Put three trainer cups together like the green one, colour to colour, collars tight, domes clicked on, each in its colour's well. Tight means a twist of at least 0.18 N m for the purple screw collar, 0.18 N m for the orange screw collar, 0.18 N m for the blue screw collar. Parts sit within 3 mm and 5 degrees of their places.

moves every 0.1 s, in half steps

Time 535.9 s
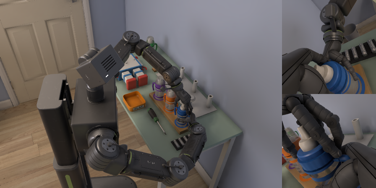C542 R553769506432542559566500576048t513510604i517570605m503572606r489573602l477568592e529737400 L552755506499600501420498561070t513498605i521414605m506416605r492466555l482467550e482691570

Lt500496500m500499500
L499496497498494499500t500496500
L498498499500498500500t500496500m500499500
L498500499500502500500t500496500
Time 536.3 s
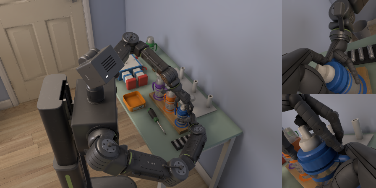C542 R553769505432542559566500575048t513510604i517570605m503572606r489573602l477568592e529737399 L553754506500600500415500552067t513494605i520414605m505416605r492466555l482467550e481693570

L498500499502530501500
Rt498527494m500491498r501495500 L498500499502566501500t500497500
L499498497500594500500t500497500
L499498497498608499500t500497500
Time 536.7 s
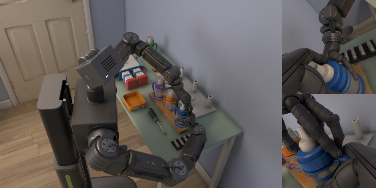C542 R553769505432542560566500575048t513510604i517569605m503572605r489573602l477568592e529737399 L552755506499600501432498574064t513491605i520414605m505415605r492466555l482467550e482693570

L499496497498614499500t500497500
L500496496496614499500t500497500
L500494496496600499500e560512468
L498496495496580499500t499498500
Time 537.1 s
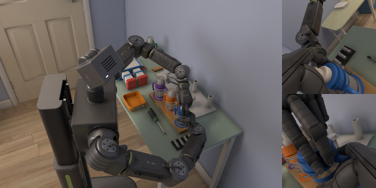C542 R553769505432542560566500575048t512510604i517569605m503572605r489573602l477568592e529737399 L553754506499600501487499599060t513488605i520414605m505415605r492466555l482467550e490696566

L498496495498552499500t499498500
Lt500498500
Lt500502500
Lt500496499i500502500m500503500
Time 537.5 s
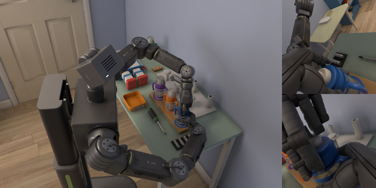C542 R553769505432542560566500575048t512510604i517569605m503572605r489573602l477568592e529737399 L553754506500600500510500600060t513487605i520414605m505415605r492466555l482467550e494696564

Lt500490498i500505501m500507500r500500498l500500498
Lt501485497i500506501m500509500l501500498
Li500503501r500500497
Lt500485497i500503500m500508500l501500498
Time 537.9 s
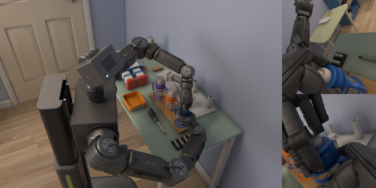C542 R553769505432542560566500575048t512510604i517569605m503572605r489573602l477568592e529737399 L553754506500600500510500599052t514484604i520420607m505418605r492466552l483467548e494696564

Rt500521496i500491500m500494499r501496500 Lt500489498m500507500
Rt500507500i500497500m500498500r500499500l500499500 Lt500497500i500501500m500502500r500500501l499500500
Rt500499500i500501500m500501500r500501500l500501500 Lt500501500i500499500m500499500l500500501
Rt500499500i500502500m500501500r500502500l500502500 Lt500502500m500499500
Rt500499500i500502500m500502500r500502500 Lt500502500i500498500m500498500
Rt500499500i500503500m500503500r500503500l501501500 Lt500502500m500497500
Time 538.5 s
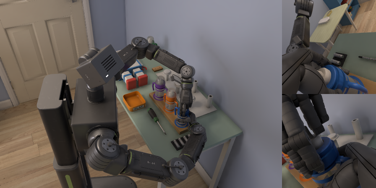C542 R553769505432542560566500575053t512507604i517571605m503573605r489575602l476570592e529737399 L553754506500600500510500599056t514486604i520420607m505417605r492466553l483467548e494696564

Rt500494500i500505500m500506500r500506500l500508499 Lt500507500i500498499m500494500l500500501
Rt501493500i500505500l501508499 Lt499514500i500496499m500496500r500500501
Rt501495500m500502500r500502500l501504499 Lt499515500i500494498m500499500r500500502l500500501
Rt501499500m500499500r500498500l500502500 Li500493498m500503500l500500501
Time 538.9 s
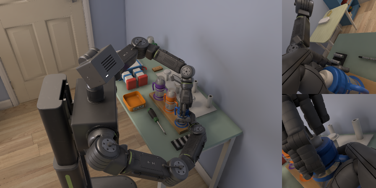C542 R553769505432542560566500575064t512501604i517576605m503579605r489580602l477577591e529737399 L553754506500600500510500600072t513499605i520416606m505412605r492466554l482468549e494696564

R499498497 Li500495498m500504500l500500501
R501498496l500501500 L501498496t500502500i500497499m500504500l500500501
R505498493 L504498495i500499500m500503500r499500501
R507498492 L507498494i500501500
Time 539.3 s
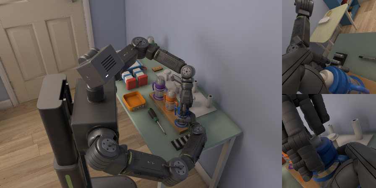C542 R553769505432542560566500575063t513502604i518576605m503577605r489578602l477578590e529737399 L553754506500600500510500599076t513504604i520414605m505416605r492466555l482468550e495696563

R509498493 L509498493i500502500
R507498494 Li500503500
Li500502500
hold
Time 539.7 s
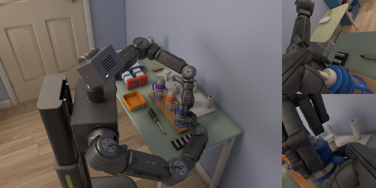C542 R555769504432542559566500575063t513502604i518576605m503577605r489578602l477578591e529737400 L554754505500600500510500599074t513504604i520417605m505417605r491466556l482468550e496696562

Rt500503500i500496500m501497500r500498500l500498501
Rt500506500i500494500m501495500r500496500l500495501
Ri500494500m500495500r500496500
Rt500505500i500494500m500495500r500496500l500495500
Rt499500500i500499500m500495500r500495500l500495500
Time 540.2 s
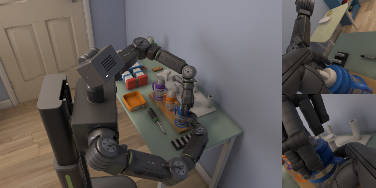C542 R555769504432542560566500575054t513505604i518572605m503573606r489574602l477572592e529737400 L554754505500600500510500600074t513504604i520417605m505417605r491466556l482468550e496696562

Rt500505500i500497500m500499499r500493500
Rt501517499i500492500m500497499
Rt502527496i500487499m500495499r501497499
Rt502529495i500485499m500493499r501496499
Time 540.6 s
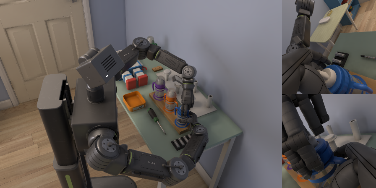C542 R555769505432542560566500575052t513507604i518571605m503572605r489570602l477568592e529737400 L554754505500600500510500600074t513504604i520417605m505417605r491466556l482468550e496696562

Rt501529495i499484498m500491499l500499500
Rl500498500
hold
hold
L499498497500458500500i500501500
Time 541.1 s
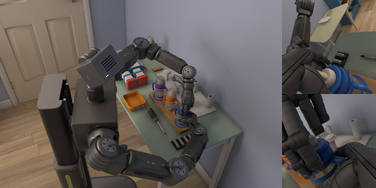C542 R555769505432542560566500575051t513508605i517571605m503571605r489570602l477567592e529737400 L554754505500600500510500600074t513504604i520417605m505417605r491466556l482468550e496696562

L498498499501418498500e455486527
L496498499501386498500
L496496499499376497500
L496494494497372497500
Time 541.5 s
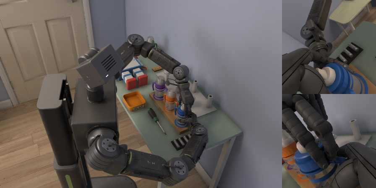C542 R555769505432542560566500575051t513508605i517571605m503571605r489570602l477566592e529737400 L555754506500600503458497591074t513504604i520418605m505417605r491466556l482468550e487693567

L496496494496374499500t500498500i500502500m500502500
L497496492496374499500t500495500i500504500m500505500
L498494493497370497500t500495500i500504500m500505500e516494493
L502494494498368495500t500495500i500499500m500505500
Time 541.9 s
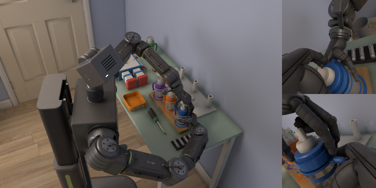C542 R555769505432542560566500575051t513508605i517571605m503571605r489570602l477566592e529737400 L553755505497600502409497541066t513500605i520421605m505421605r491466556l482468550e485692569

L503492497498370493500t500495500i500498500m500505500
L505494498500402494500t500495500m501500500
L503494499500440494500t500495500m500499500
L500496500501474496500t500496500
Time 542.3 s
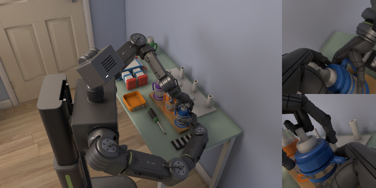C542 R555769504432542560566500575051t513508605i517570605m503571605r489570602l477566592e529737400 L554754505500600500401500484060t513494605i520420605m506422605r491466556l482468550e492692564

L498498499501492498500t500496500
Lt500496500
L499500497500504500500t500497500i500501500m500502500
L499500497501538503500t500492500i500504501m500505500r500499498l500499499e480492512
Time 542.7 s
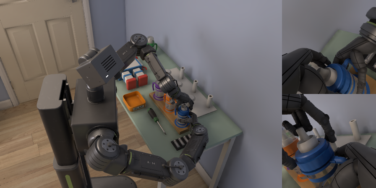C542 R555769504432542560566500575051t513508605i517571605m503571605r489570602l477566592e529737400 L554754505501600500402501481058t513492605i520420605m505422605r491466556l482468550e493692564

L498500499501580503500t501486499i500507501m500508500r500500497l501500498
L498500499502614501500t501484498i500507500m500508499l501500498
L497500501500628500500t501484498i499507500m500509499r500500498l501500498
L500498500498632499500i499508500m500510499r500500498l500500498
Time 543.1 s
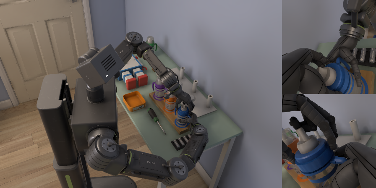C542 R555769504432542560566500575051t513508605i517570605m503571605r489570602l477566592e529737400 L554754505498600502406497533054t513489605i520422606m505424605r491466553l483467548e486691568

L503496499496630499500r500500498l500500498
L503496499494628498500r500500498l500500498
L501496496494630498500t499485498r500500498
L500496496494630498500e557522471
